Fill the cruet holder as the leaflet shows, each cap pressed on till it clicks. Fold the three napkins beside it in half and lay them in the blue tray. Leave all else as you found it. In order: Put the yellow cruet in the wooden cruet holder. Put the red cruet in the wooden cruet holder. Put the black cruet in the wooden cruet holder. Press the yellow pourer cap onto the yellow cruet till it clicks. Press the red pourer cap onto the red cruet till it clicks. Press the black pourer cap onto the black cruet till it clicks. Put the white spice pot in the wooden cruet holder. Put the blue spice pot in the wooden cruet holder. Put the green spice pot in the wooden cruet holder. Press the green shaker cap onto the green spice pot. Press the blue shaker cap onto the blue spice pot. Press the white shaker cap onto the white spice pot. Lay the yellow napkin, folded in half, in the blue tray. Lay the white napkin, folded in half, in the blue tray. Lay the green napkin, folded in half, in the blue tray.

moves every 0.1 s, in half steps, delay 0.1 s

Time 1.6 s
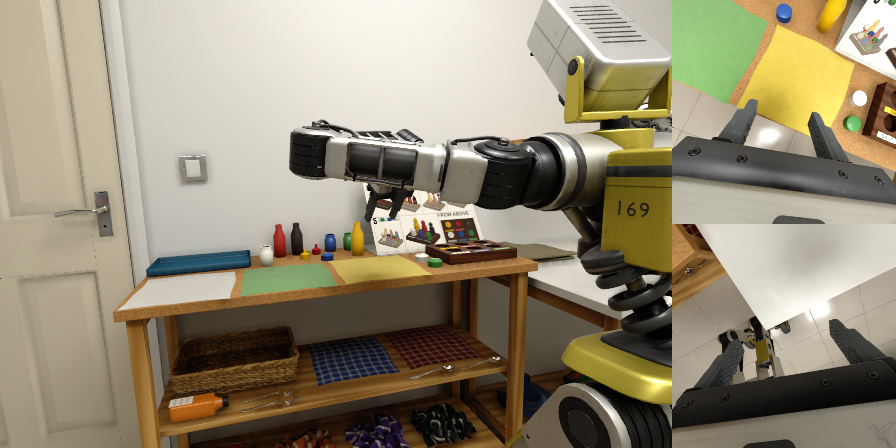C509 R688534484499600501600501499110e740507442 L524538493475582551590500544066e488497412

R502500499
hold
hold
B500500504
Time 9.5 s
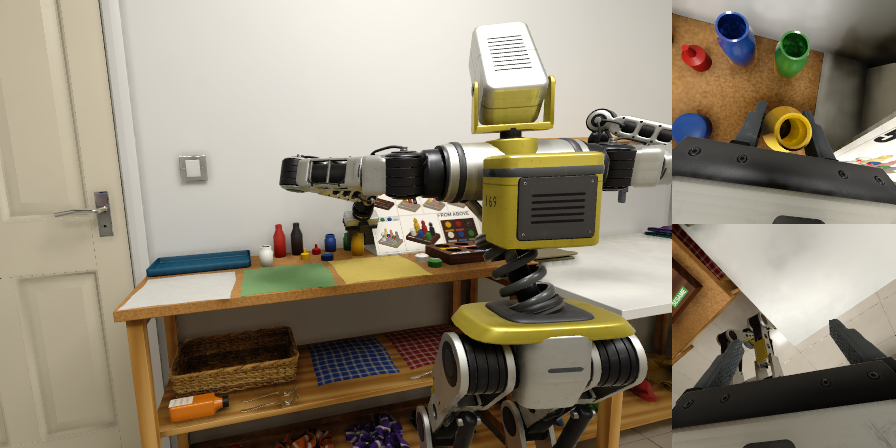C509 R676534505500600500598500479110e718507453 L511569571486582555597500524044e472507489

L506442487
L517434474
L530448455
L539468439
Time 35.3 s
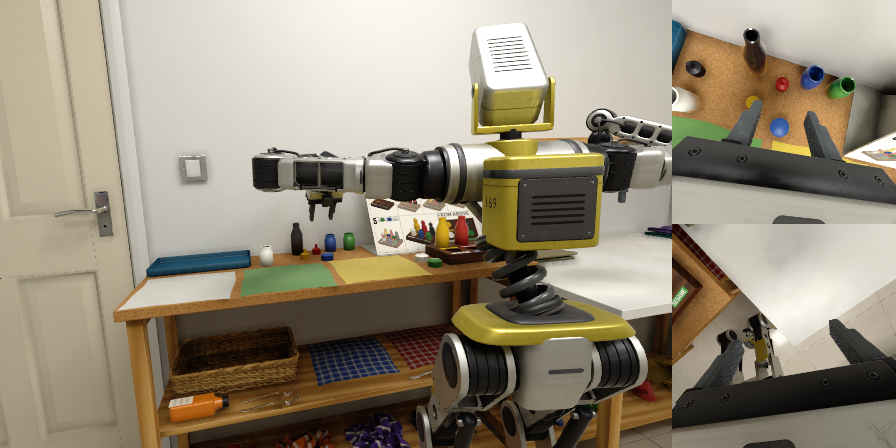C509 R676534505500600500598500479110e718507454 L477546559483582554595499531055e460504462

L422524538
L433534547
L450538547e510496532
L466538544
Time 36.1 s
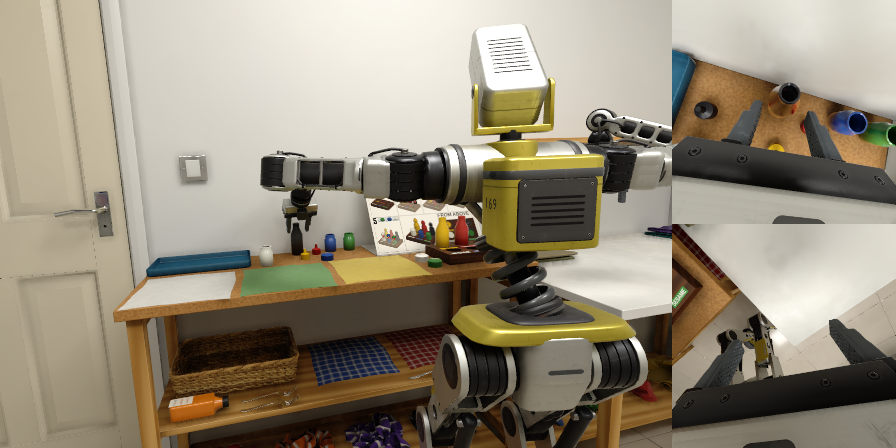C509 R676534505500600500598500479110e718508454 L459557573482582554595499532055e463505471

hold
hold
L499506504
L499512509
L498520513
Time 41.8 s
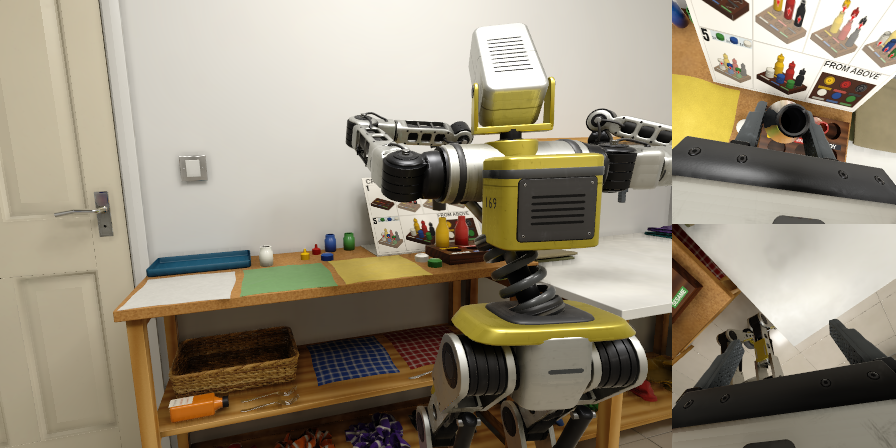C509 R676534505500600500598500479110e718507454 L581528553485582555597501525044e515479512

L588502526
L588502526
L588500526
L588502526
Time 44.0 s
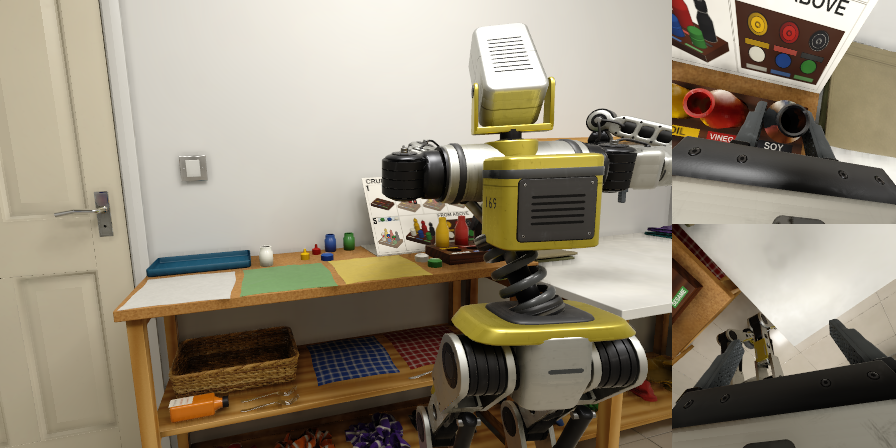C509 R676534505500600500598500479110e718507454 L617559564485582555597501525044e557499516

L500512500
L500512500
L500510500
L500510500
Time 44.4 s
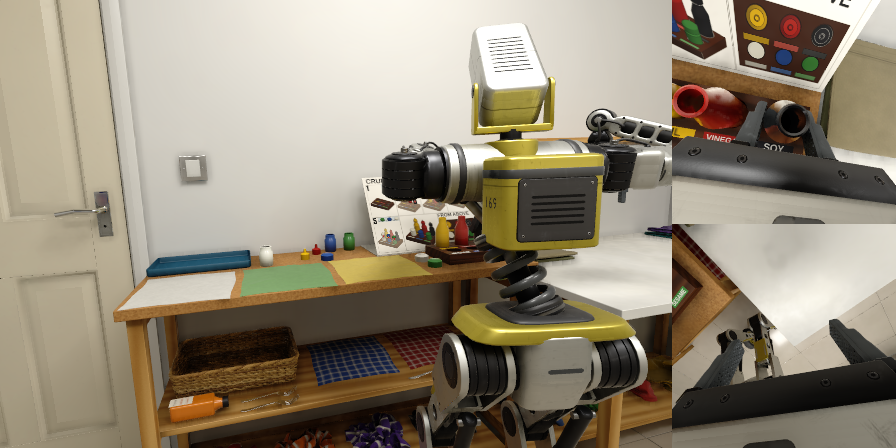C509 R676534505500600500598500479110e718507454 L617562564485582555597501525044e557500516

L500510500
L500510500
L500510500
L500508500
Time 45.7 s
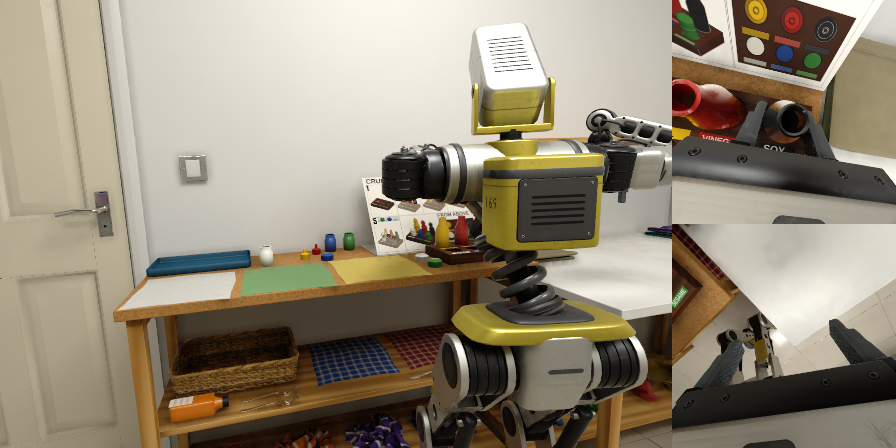C509 R676534505500600500598500479110e718507454 L617564564485582556597500525044e557501516

hold
hold
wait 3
L503488491
L505474477
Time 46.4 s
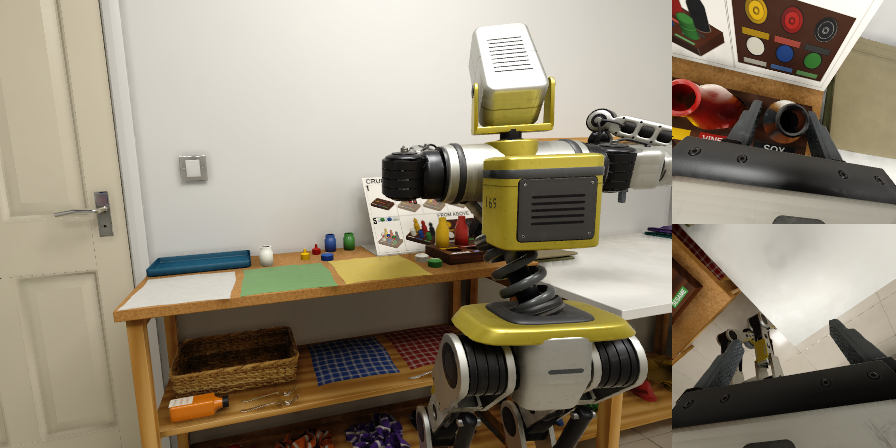C509 R676534505500600500598500479110e718507454 L617564564485582556597500525055e557501516

L507452464499500498500
L509436455
L508428451
L497432453498502501500
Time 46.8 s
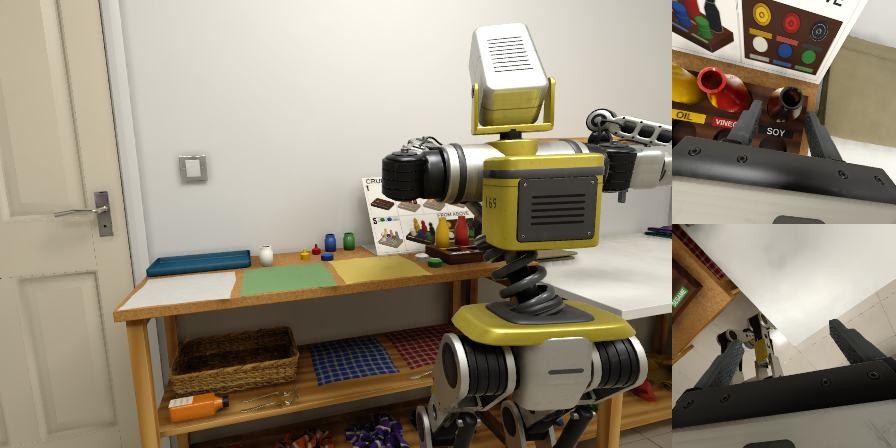C509 R676534505500600500598500479110e718507454 L619552555486582556597499525055e556493515

L466452465
L432474478496498499500
L414488486
L410492487496498499500
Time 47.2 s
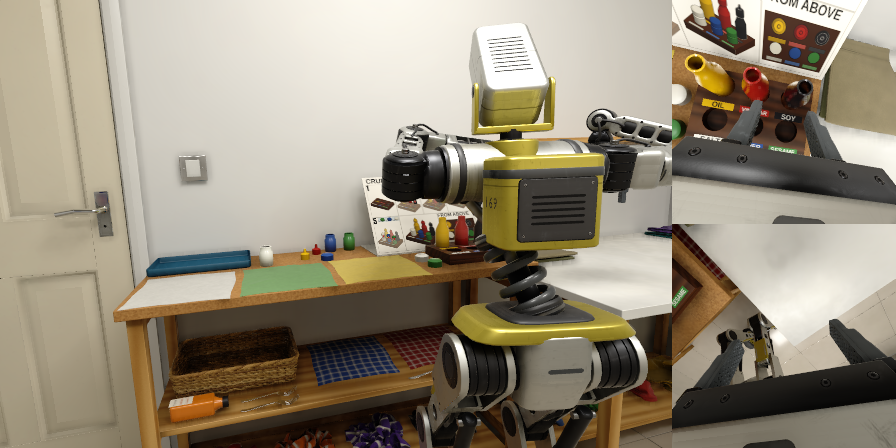C509 R676534505500600500598500479110e718507454 L610543549487583554597499525055e543486516

L412494488494498500500
L413494490494496500500
L410496489496496499500
L410496489496498499500
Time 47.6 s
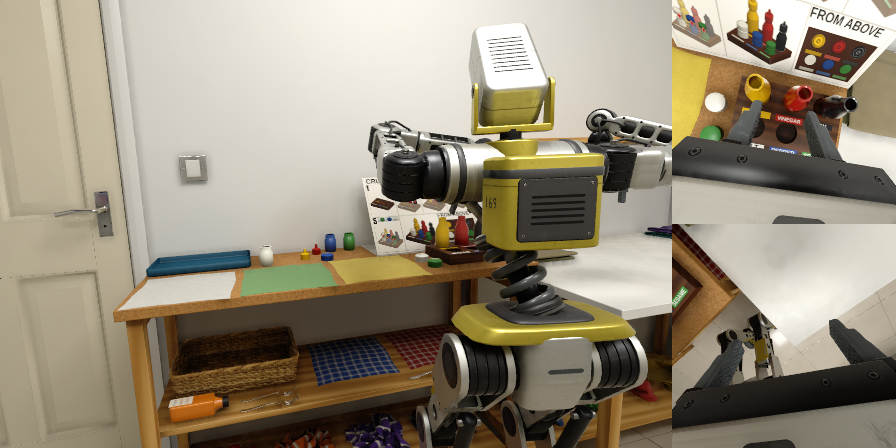C509 R676534505500600500598500479110e718507454 L591542546487585551597500526055e524484516

L410494489494498500500
L412494488494498500500
L412494488496498499500
L410496489496498499500
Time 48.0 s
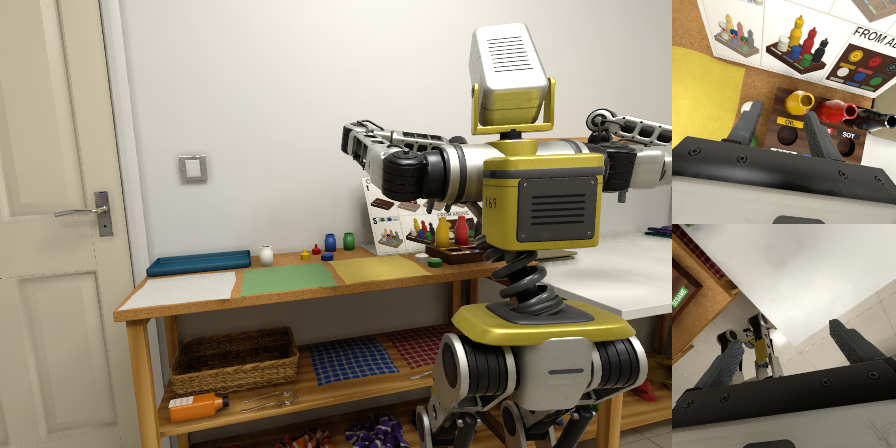C509 R676534505500600500598500479110e718507454 L572541543487587548596500527055e505484511

L411496491496496499500
L412498494496496499500
L411502497494498500500
L410506500494496500500
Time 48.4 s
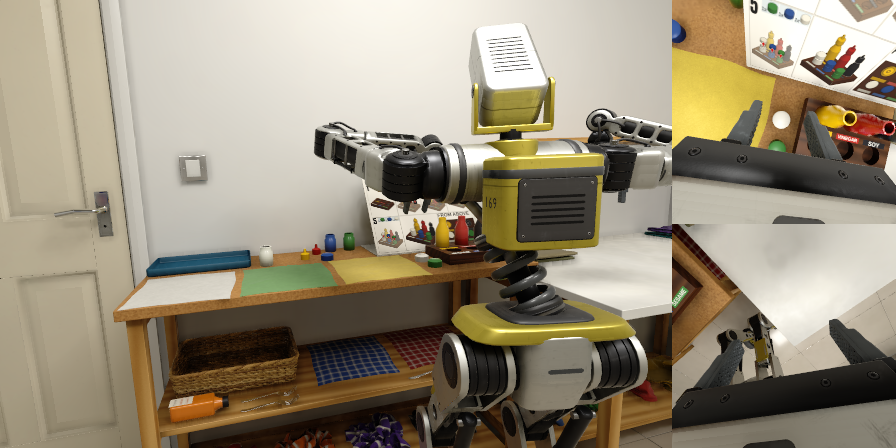C509 R676534505500600500598500479110e718507454 L555540541487588546596499529055e491486504

L411510505493496498500
L415512508493496498500
L413512509493496498500
L413514511493496498500
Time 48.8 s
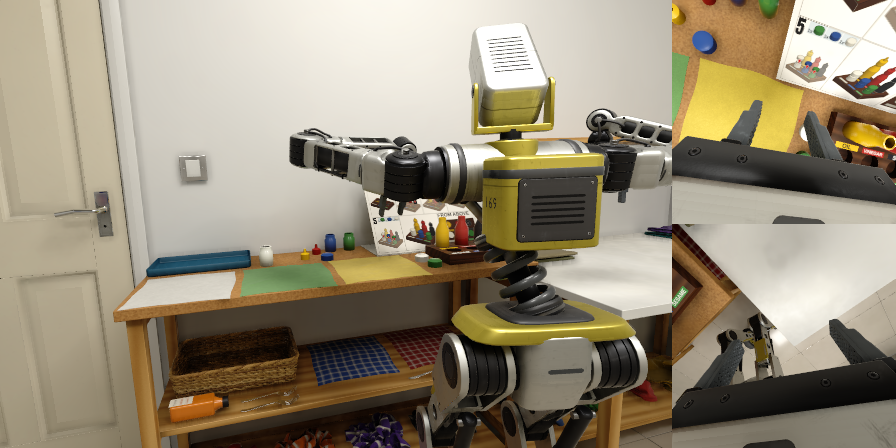C509 R676534505500600500598500479110e718507454 L536542542487590541595499531055e476492492

L413516511493494498500
L413516511493494498500
L413514511493496498500e472514450
L413514511493496498500
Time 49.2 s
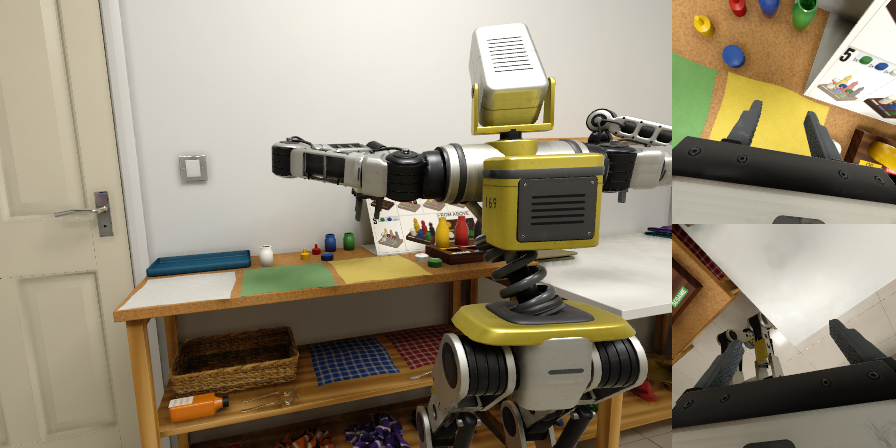C509 R676534505500600500598500479110e718507454 L517545544488593536594499534055e467497480

L414514513493496498500
L413516511491496499500
L413514511493496498500
L414516513493494498500
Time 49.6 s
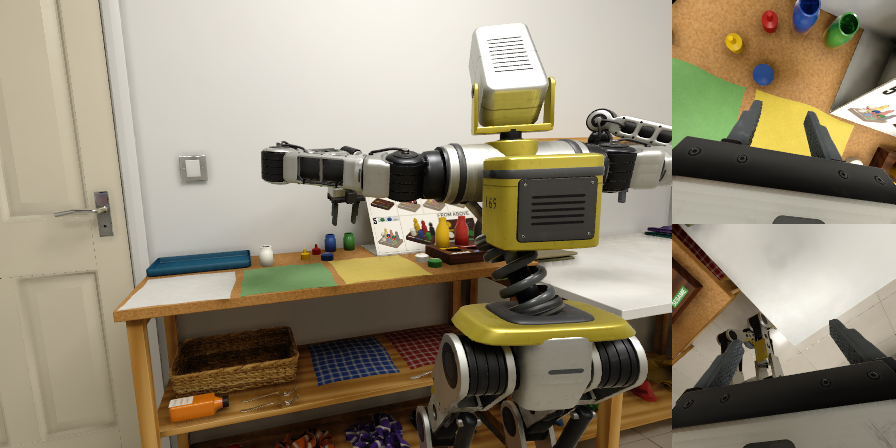C509 R676534505500600500598500479110e718508454 L498548546489595530593499537055e463500471

L416524514493494498500
L422532519493496498500
L428544523495498497500
L438552528
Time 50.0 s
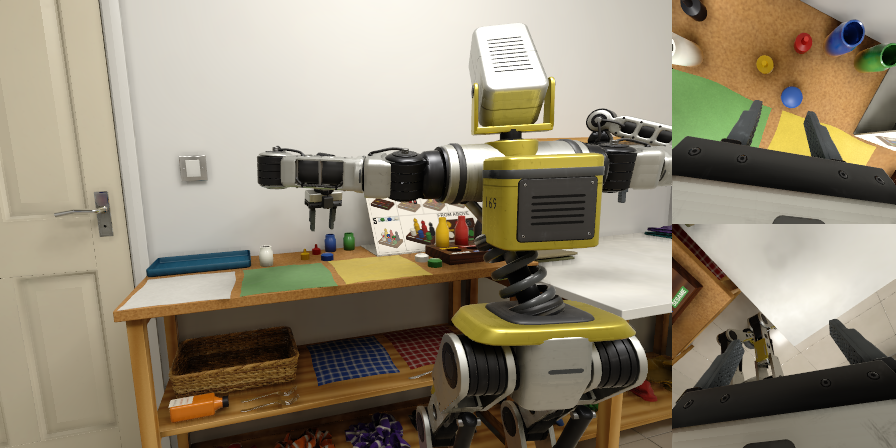C509 R676534505500600500598500479110e718507454 L479554550490597524592499540055e462504468

L452554528
L466548526e507504521
L479538519e506502519
L487526512e504504513
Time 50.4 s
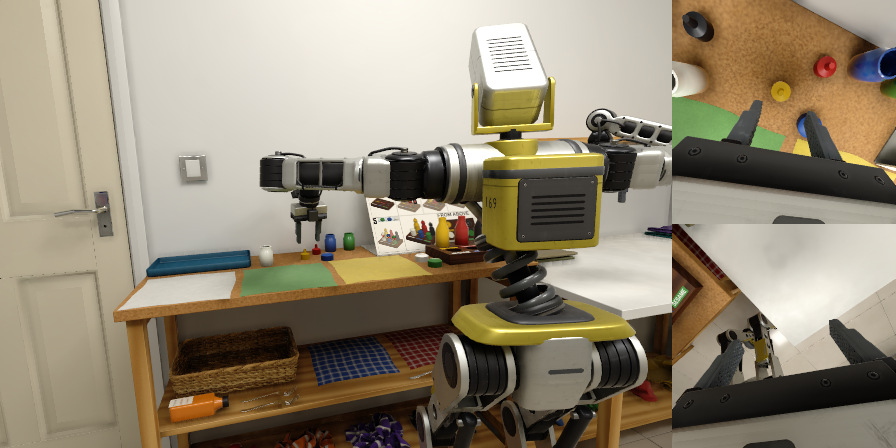C509 R676534505500600500598500479110e718507453 L469565555491597523592499540055e463505472

L495514504e502504508
Le501498502
hold
L500498500
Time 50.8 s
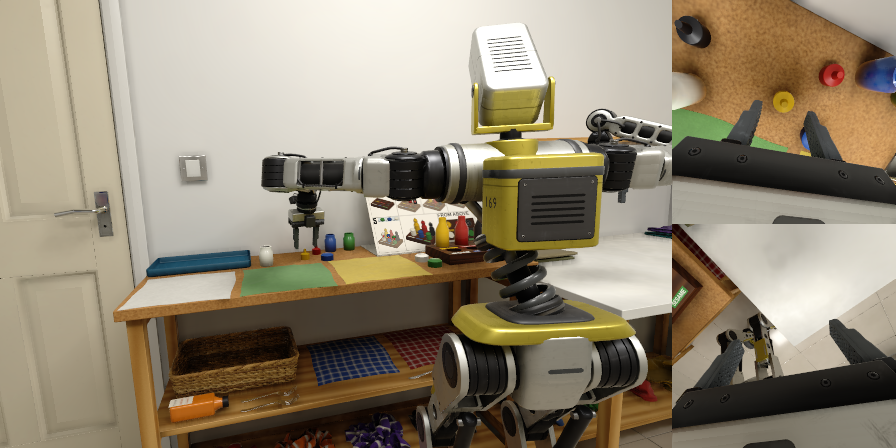C509 R676534505500600500598500479110e718507454 L468568556490597523592499540055e463505473

L500502500500498500491
L499506503
L499512503
L497518505
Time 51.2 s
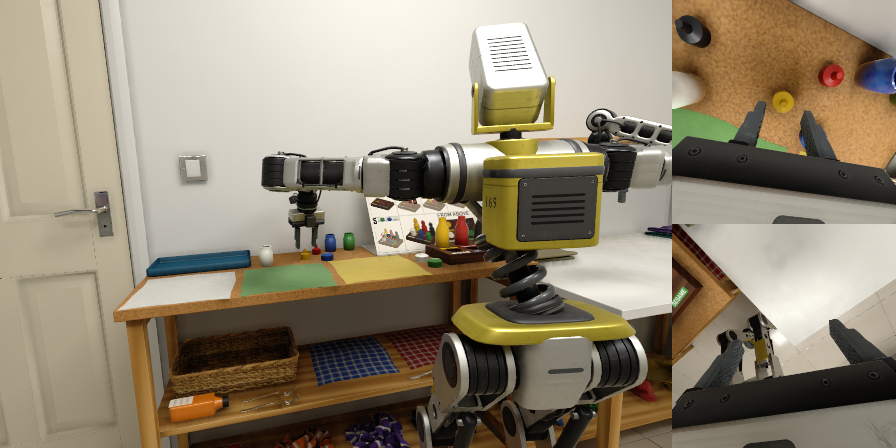C509 R676534505500600500598500479110e718507454 L468569557490597523591499541046e463506473

L498524507501500502500
L498526507
L497526505
L496522508
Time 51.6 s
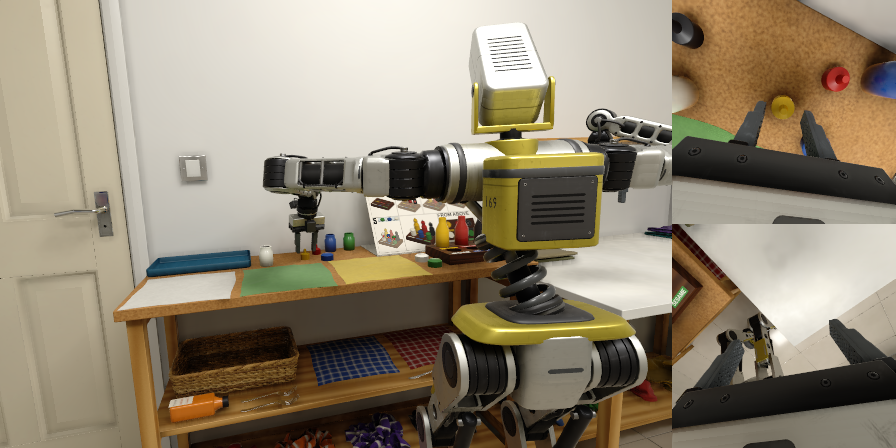C509 R676534505500600500598500479110e718507454 L467574558489597523591500541046e464507475

L497520505
L497514505
L499508503
hold
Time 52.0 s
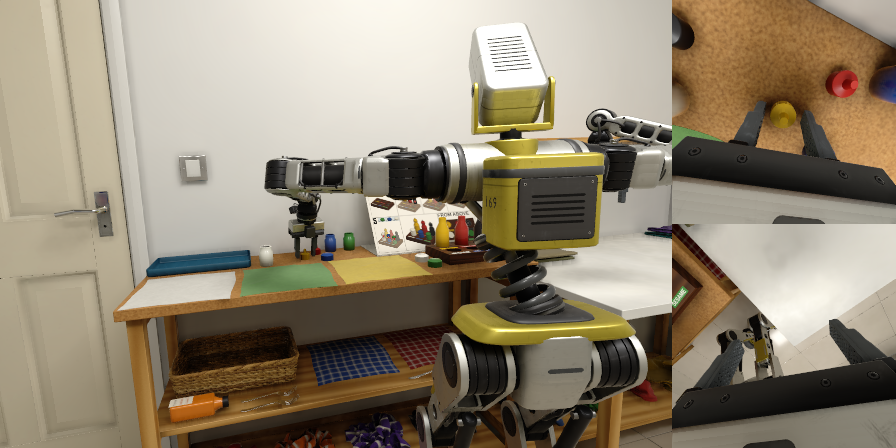C509 R676534505500600500598500479110e718507454 L467577559489597523591500541046e464508476

L500502500
hold
hold
L500500500501500502460
L500500500501500502460
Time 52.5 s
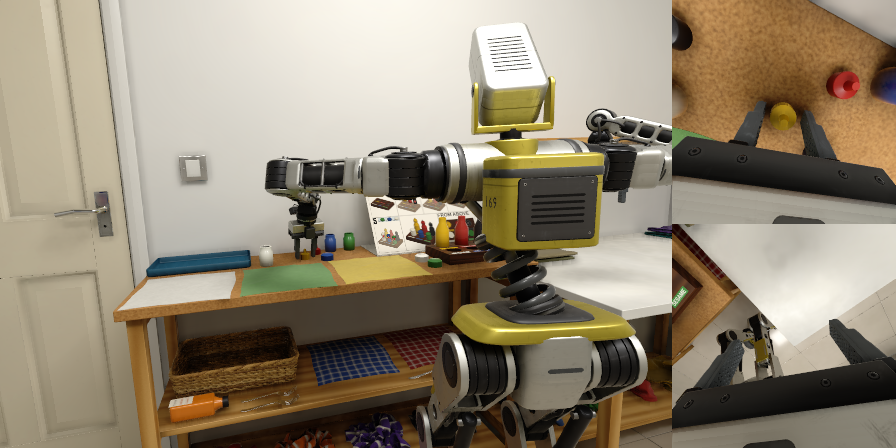C509 R676534505500600500598500479110e718507454 L467578559489597524591500541043e464508476

L500500500500500500470
hold
hold
hold
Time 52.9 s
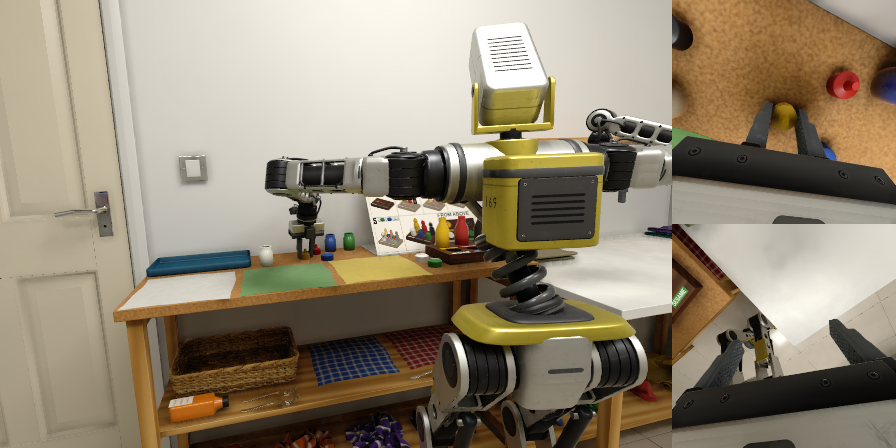C509 R676534505500600500598500479110e718507454 L467578559489597524591500541030e464508476

L501480497
L501460497
L506436494
L516424491
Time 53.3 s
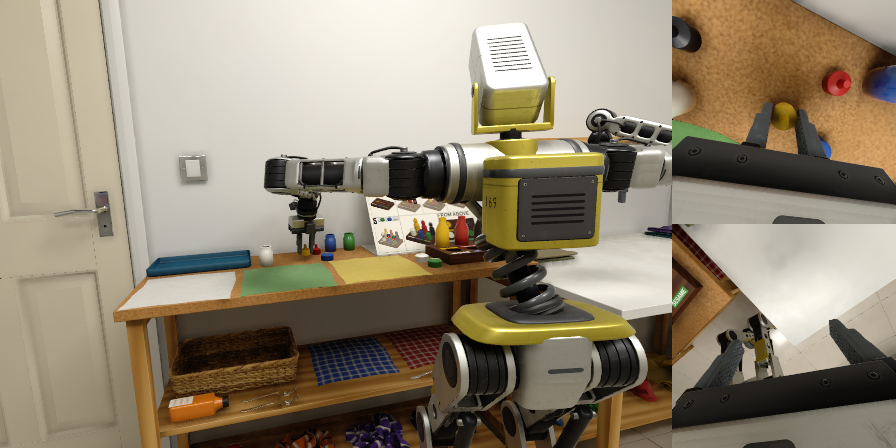C509 R676534505500600500598500479110e718507454 L467570558489597524591500541030e464506475

L538432481500502500500
L559450475500504500500
L572464471498504501500
L579468471497504499500
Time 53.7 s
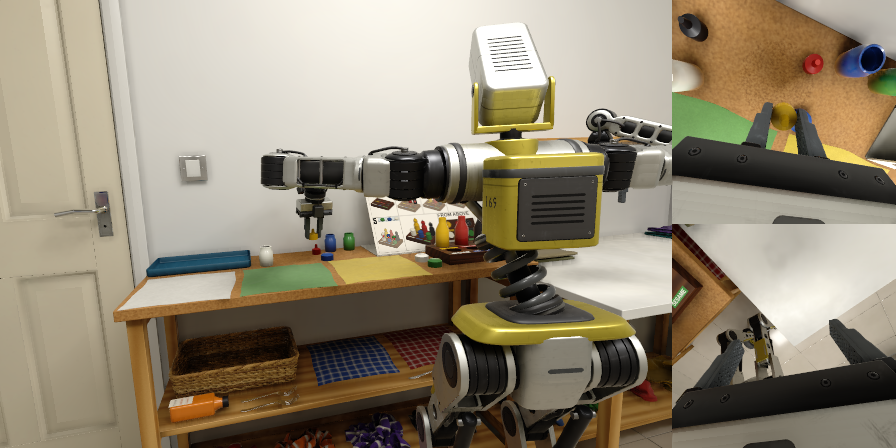C509 R676534505500600500598500479110e718507454 L479558553489596524592501539030e463503472

L581470472499504498500
L579472473499504498500e504486507
L581472476500506500500e509478516
L584474481
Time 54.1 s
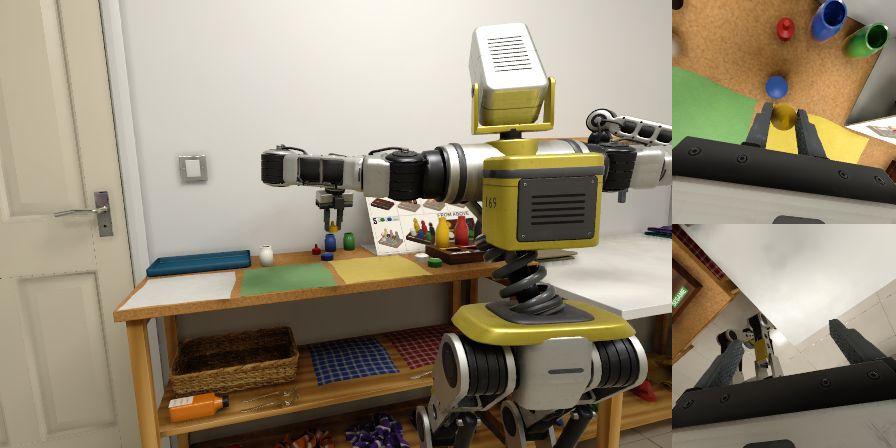C509 R676534505500600500598500479110e718507454 L496552548490597524593500536030e464500473

L586476485499504498500
L587478489499504498500
L586480493500506500500
L587482497500506500500
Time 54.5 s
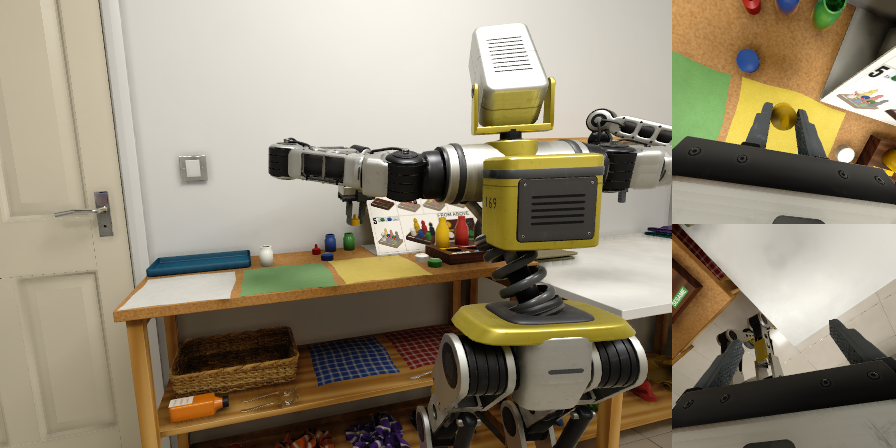C509 R676534505500600500598500479110e718507454 L512547546491597524594500534030e467498479

L589482501
L587484504499504498500
L588484506500504500500e551474555
L588484506500504500500e554472552
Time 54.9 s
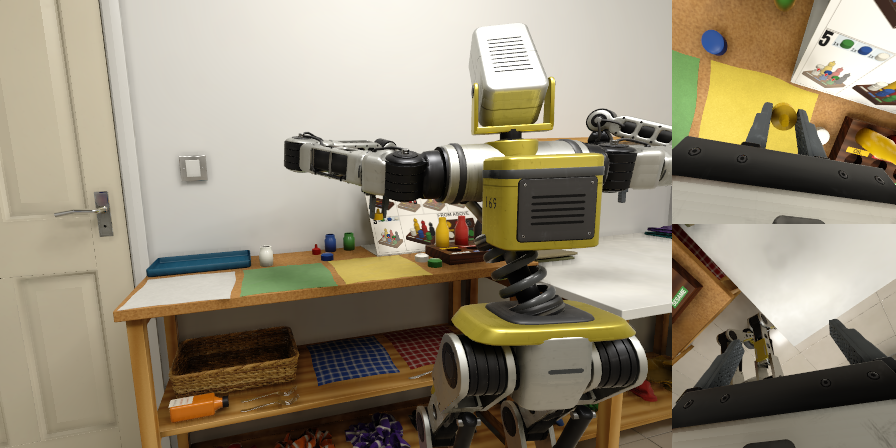C509 R676534505500600500598500479110e718507454 L533543546492597524595500530030e477492493

L588484506500504500500e558478551
L587486504499506498500e561480546
L587486504
L588484506500504500500
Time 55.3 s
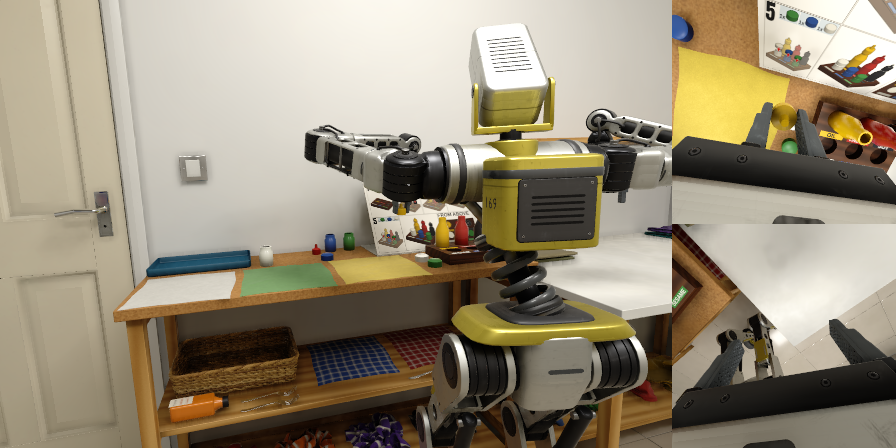C509 R676534505500600500598500479110e718508454 L550540547493597524596500527030e487488501

L588484507500504500500
L589490509500504500500
L586498514
L584506519
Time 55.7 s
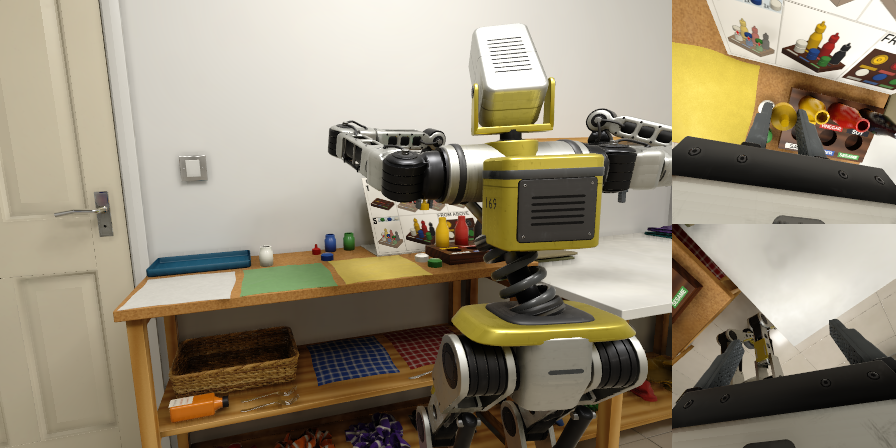C509 R676534505500600500598500479110e718508454 L569538549493597524597501525030e503485510

L567516520
L549526516
L526530509
L509526503
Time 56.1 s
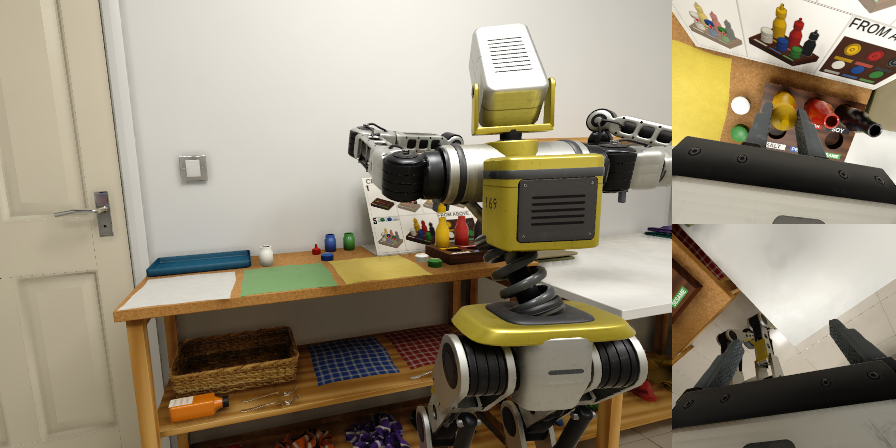C509 R676534505500600500598500479110e718508454 L582543553493597524597501525030e518487516

L501514502
hold
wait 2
L497502499
L497504499
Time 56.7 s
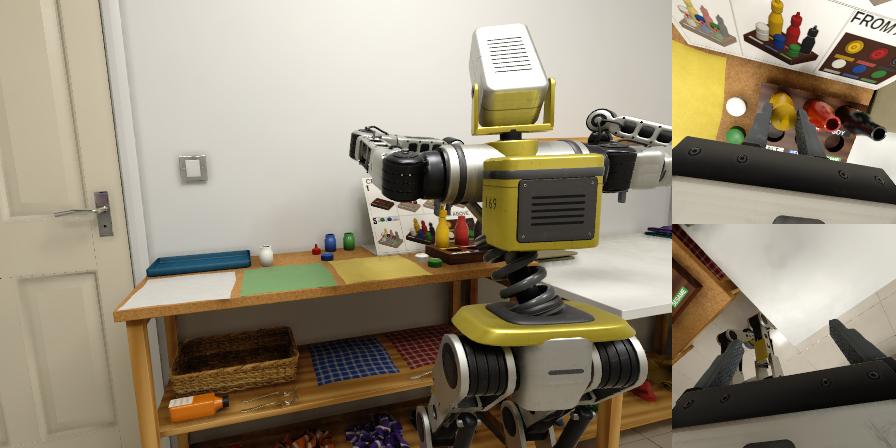C509 R676534505500600500598500479110e718508454 L582544553493597525597500525030e518488516

L498506501
L500508500
L500508500
L500508500
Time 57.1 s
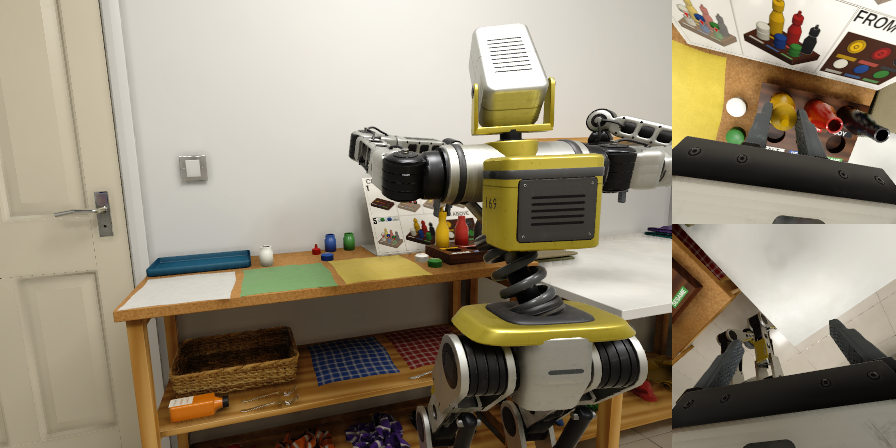C509 R676534505500600500598500479110e718508454 L582545553493597525597500525030e517489516

L500512500
L500500500
hold
hold
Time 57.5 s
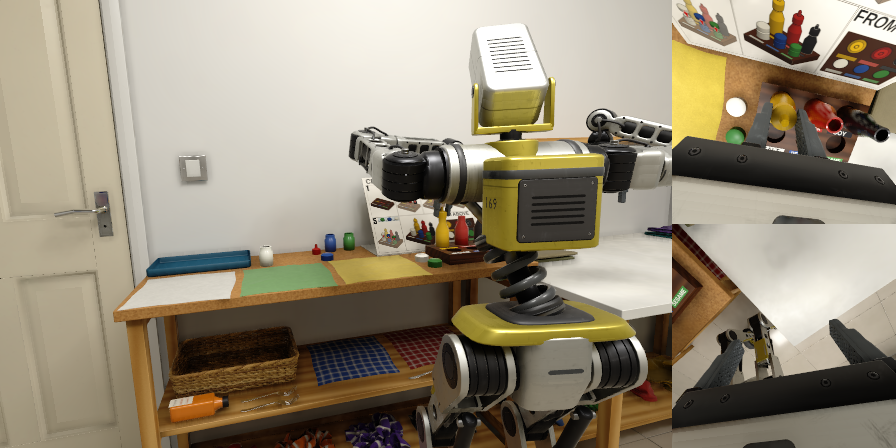C509 R676534505500600500598500479110e718508454 L582545553493597525597500525030e517489516

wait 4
L500504500
L500506500
L500508500
L500510500
hold
hold
L498508501
L501508502
L502508499
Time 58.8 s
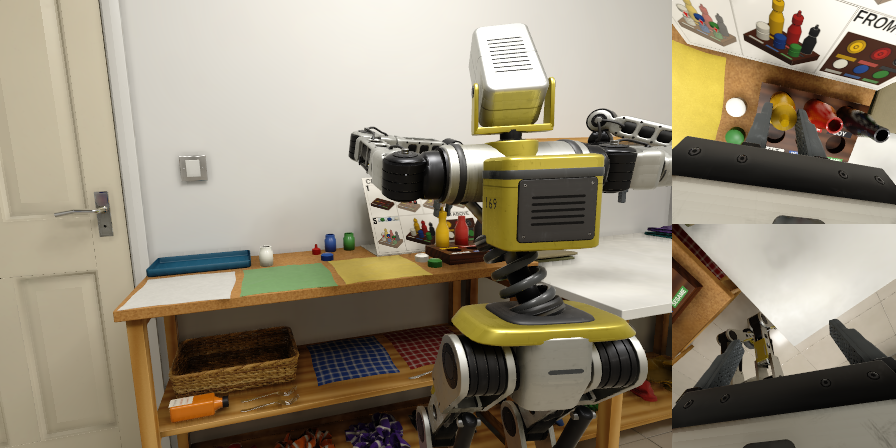C509 R676534505500600500598500479110e718508454 L582546553493597525597500525030e517489516

hold
L499508498
L497508499
hold
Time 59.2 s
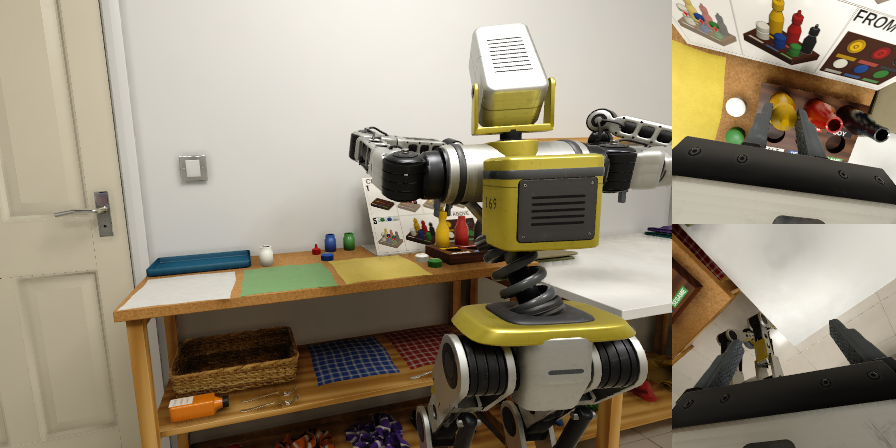C509 R676534505500600500598500479110e718508454 L582546553494597525597500525030e517489516

L496508499
L496508501
L499508503
L499508503
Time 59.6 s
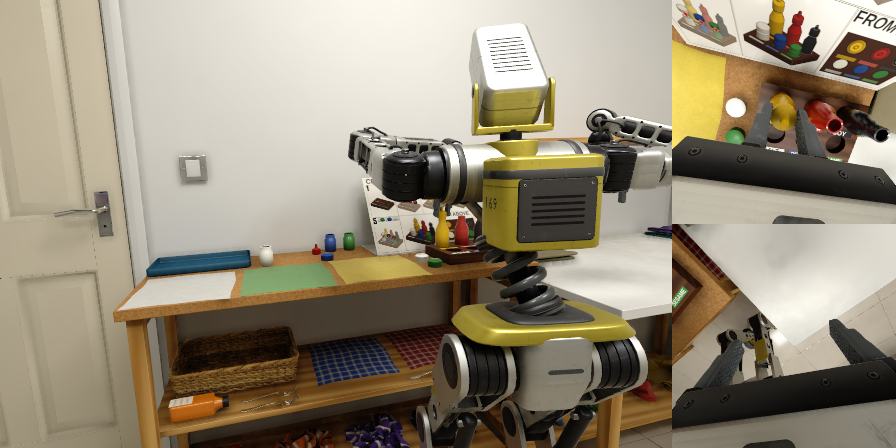C509 R676534505500600500598500479110e718508454 L582546553494597525597500525030e517489516

hold
L499510504500500500500
L501508504
L503508501
L503508501
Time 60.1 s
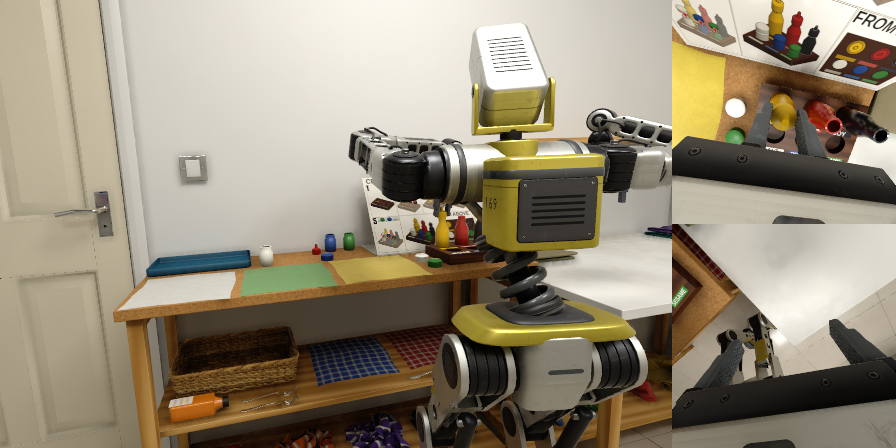C509 R676534505500600500598500479110e718508454 L582546553494597525597500525030e517489516

L504508499
hold
L501508497
hold
